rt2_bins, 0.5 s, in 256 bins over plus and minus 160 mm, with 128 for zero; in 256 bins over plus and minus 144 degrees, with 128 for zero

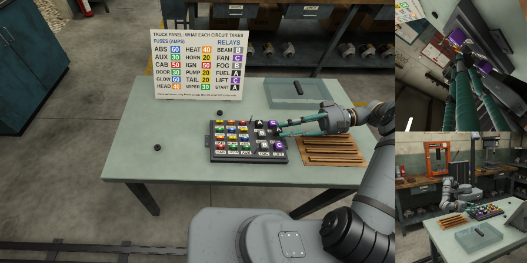R 447 -132 91, -1 95 -30, -2 -30 -95, 32. Base. Head 2 54. Camera 14 170 647, 59 2 -81, 3 -100 0

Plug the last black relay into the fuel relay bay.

0 127 128 124 128 128 128 209 128 128 128 128 128
